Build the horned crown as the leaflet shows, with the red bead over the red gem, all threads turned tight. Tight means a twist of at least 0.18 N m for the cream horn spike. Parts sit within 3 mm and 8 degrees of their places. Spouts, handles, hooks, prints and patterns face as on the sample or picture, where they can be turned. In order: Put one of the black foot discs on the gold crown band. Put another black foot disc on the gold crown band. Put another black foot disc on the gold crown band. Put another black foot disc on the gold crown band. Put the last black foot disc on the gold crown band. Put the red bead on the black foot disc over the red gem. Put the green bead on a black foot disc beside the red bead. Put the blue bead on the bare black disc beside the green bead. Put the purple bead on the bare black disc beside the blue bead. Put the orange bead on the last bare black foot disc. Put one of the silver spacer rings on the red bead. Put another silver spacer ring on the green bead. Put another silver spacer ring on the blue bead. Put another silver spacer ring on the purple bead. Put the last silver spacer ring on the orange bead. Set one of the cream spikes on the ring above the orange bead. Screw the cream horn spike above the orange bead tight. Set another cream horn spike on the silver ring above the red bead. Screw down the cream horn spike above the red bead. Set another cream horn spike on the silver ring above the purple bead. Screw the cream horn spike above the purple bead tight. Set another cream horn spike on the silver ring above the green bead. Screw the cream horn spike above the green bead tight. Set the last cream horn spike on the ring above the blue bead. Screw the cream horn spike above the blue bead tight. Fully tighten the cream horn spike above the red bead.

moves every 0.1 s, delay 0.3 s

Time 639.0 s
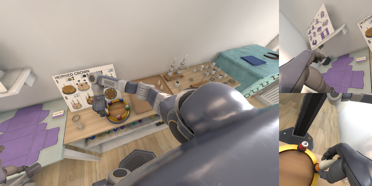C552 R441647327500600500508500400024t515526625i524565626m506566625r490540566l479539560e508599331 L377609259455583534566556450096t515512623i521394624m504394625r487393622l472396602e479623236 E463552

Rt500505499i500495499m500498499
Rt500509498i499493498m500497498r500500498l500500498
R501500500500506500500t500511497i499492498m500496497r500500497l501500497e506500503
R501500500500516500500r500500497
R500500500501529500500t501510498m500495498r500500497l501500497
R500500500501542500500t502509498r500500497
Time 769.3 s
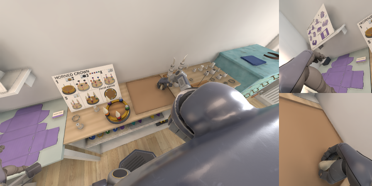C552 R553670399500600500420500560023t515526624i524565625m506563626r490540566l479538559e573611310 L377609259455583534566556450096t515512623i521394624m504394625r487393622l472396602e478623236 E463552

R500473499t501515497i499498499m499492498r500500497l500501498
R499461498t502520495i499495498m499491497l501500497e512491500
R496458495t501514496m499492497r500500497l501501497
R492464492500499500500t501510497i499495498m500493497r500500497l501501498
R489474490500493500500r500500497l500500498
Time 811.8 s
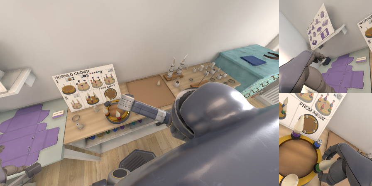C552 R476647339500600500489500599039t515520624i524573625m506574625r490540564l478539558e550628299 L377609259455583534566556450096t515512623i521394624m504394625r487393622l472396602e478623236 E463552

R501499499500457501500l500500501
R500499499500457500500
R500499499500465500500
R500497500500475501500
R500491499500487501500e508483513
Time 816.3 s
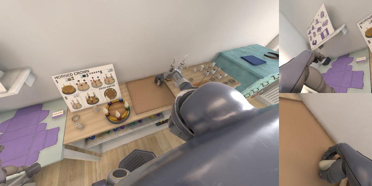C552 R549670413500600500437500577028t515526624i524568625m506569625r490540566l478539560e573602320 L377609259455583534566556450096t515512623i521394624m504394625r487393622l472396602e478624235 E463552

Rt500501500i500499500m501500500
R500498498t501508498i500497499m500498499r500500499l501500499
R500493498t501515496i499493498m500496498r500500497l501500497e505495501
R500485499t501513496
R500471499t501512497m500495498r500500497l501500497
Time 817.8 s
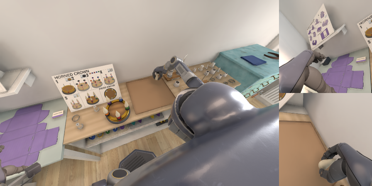C552 R540646407500600500421500561021t515530624i524565625m506565625r490541558l478540552e581594319 L377609259455583534566556450096t515512623i521394624m504394625r487393622l472396602e478624235 E463552

R476496482499482500500r500501499
R476496482500482500500e494497507
R475497482500482501500t502516495i498491497m500493497e493497508
R476497482500482500500r499501500
R476496482500482500500
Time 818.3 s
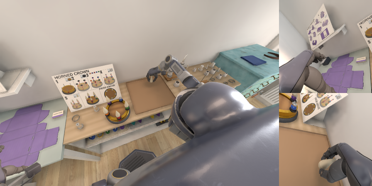C552 R527644399500600500405500531020t515530624i524565625m506564625r490542556l478542551e578594321 L377609259455583534566556450096t515512623i521394624m504394625r487393622l472396602e478624235 E463552

R476496482500482500500
R475496482500482500500
R476496482500482500500
R476497482500482500500e487495511
R476497482499482500500e486494512
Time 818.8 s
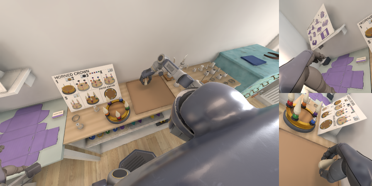C552 R513643390500600500400500496020t515530624i524565625m506564625r489543556l478542551e573594325 L377609259455583534566556450096t515512623i521394624m504394625r487393622l472396602e478624235 E463552

R476496483499482500500e484495512
R476496482500482500500e483497511
R476496482500482500500e482496510
R476497482500482500500e481496510
R475497482500482500500e479495511
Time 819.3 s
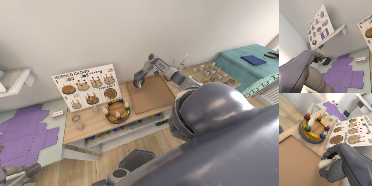C552 R499641381500600500407500462020t515530624i524565625m506564625r489543556l478542551e566592331 L377609259455583534566556450096t515512623i521394624m504394625r487393622l472396602e478624235 E463552

R475497482500482500500
R476496482500482500500
R476496482500482501500
R476496482500482501500
R476497482500483500500
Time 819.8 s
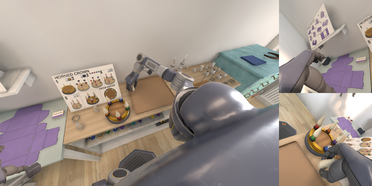C552 R486640372501600500426500433020t515530624i524565625m506564625r489543556l478542551e556589337 L377609259455583534566556450096t515512623i521394624m504394625r487393622l472396602e478624235 E463552

R476497482500483500500e472492508
R477497483500482500500
R478497484500482500500
R481500486500483500500
R484502488500485500500
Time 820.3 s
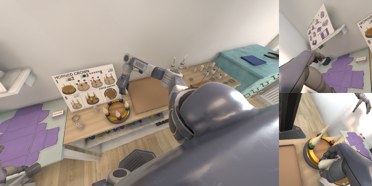C552 R473639363500600500452500412020t515530624i524565625m506564625r489543556l478542551e543587341 L377609259455583534566556450096t515512623i521394624m504394625r487393622l472396602e478624236 E463552

R489506490500492500500
R493508493501498500500
R497506496
R499502498500500500500
hold
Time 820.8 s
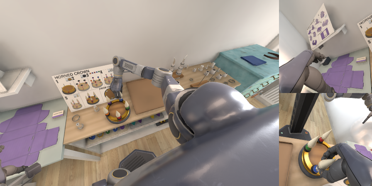C552 R464641357500600500475500403020t515530624i524565625m506564625r489543556l478542551e530585342 L377609259455583534566556450096t515512623i521394624m504394625r487393622l472396602e479623236 E463552

hold
R500499499
R500500501500500499500
R499502503499500497500
R499503502
R499504500500500499500
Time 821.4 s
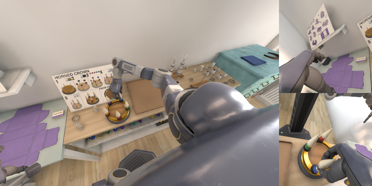C552 R463642357500600500475500403020t515530624i524565625m506564625r489543556l478542551e528586342 L377609259455583534566556450096t515512623i521394624m504394625r487393622l472396602e478624236 E463552

R500505499
R501505499
R501505499
R501505499
R501504499t502515496
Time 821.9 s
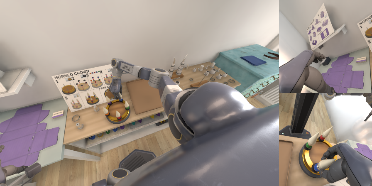C552 R463644358503600499475500403020t515530624i524565625m506564625r489543556l478542551e525586342 L377609259455583534566556450096t515512623i521394624m504394625r487393622l472396602e478624236 E463552

R501503500
R500499499
hold
R501500500
hold
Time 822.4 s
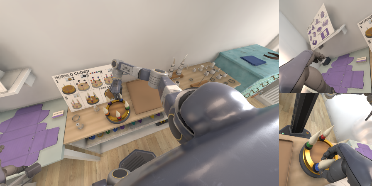C552 R463646358503600499475500403020t515530624i524565625m506564624r489543556l478542551e524586342 L377609259455583534566556450096t515512623i521394624m504394625r487393622l472396602e478624236 E463552

hold
hold
R501500498501503502500
R501500497501508503500
R501500497501515502500
R501500498500523501500t503514496i499493498m499494498
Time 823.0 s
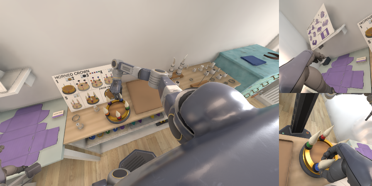C552 R463646358503600499475500403020t515530624i524565625m506564625r489543556l478542551e525586342 L377609259455583534566556450096t515512623i521394624m504394625r487393622l472396602e478624236 E463552

R500500498500535500500e536516492
R500500498500545500500
R500500498500550500500e546521482
R500500498500551501500
R500500498500549501500
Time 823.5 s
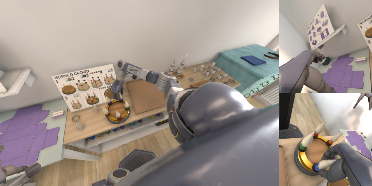C552 R463646358501600500442500419020t515529624i524564625m506564624r489543556l478542551e538592339 L377609259455583534566556450096t515512623i521394624m504394625r487393622l472396602e478624235 E463552

R500500498500548500500t503513496
R499500498500547500500e517513483
R499500498500546500500
R499500498500547500500
R499500498500549500500
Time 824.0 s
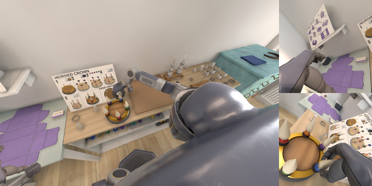C552 R463646358500600500400500498020t515530624i524564625m505564624r489543556l478542551e558603328 L377609259455583534566556450096t515512623i521394624m504394625r487393622l472396602e478624236 E463552

R499500499500551500500
R499500499500551499500
R499500499500551499500e459510500
R499500499500551499500
R500500499501543499500
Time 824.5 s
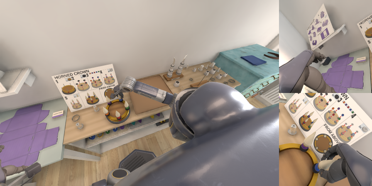C552 R463646358499600499437500578020t514529624i524564625m505564624r489543556l478542551e554614320 L377609259455583534566556450096t515512623i521394624m504394625r487393622l472396602e478624236 E463552

R500500499501532499500t504513497i499495499m501496499
R500500499500520499500t502506499i499498500m500498500
Rt500499500i500501500m499500500e491496505
Rt500498500i500502500m499501500
R500500499t500497500i500503500m500503500
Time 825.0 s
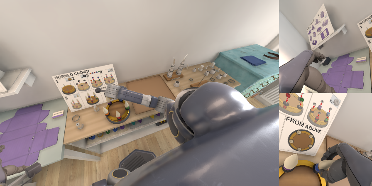C552 R463646358499600500514500599020t514529624i524564625m506564624r489543556l478542551e534617320 L377609259455583534566556450096t515512623i521394624m504394625r487393622l472396602e478623236 E463552

Rt501497500i500503500m500504500
hold
Rm501502500r500499502l500499502
Ri500501500r501497504l500499503
R501501499500496500500i500502500m501501500r500498507l501498506
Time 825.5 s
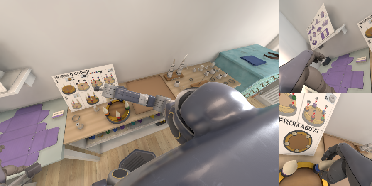C552 R463646357500600500521500598027t514525624i524567625m505567625r489543556l478542551e532616321 L377609259455583534566556450096t515512623i521394624m504394625r487393622l472396602e478624236 E463552

R500504500500491500500l501499504
R500503500500484500500r500500504
R500501499500478500500m500501500l500500502
R501500499500469500500r500500502e529499498
R501499499500458500500r500500502l500500502
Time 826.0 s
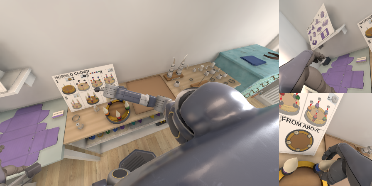C552 R463647358500600500515500599030t514524624i524569625m506569625r490541563l478540556e534617321 L377609259455583534566556450096t515512623i521394624m504394625r487393622l472396602e478624236 E463552

R501499499500452500500e540491500
R500499499500451501500
R500499499500451501500
R500499500500452501500l501499501
R500499500500453500500
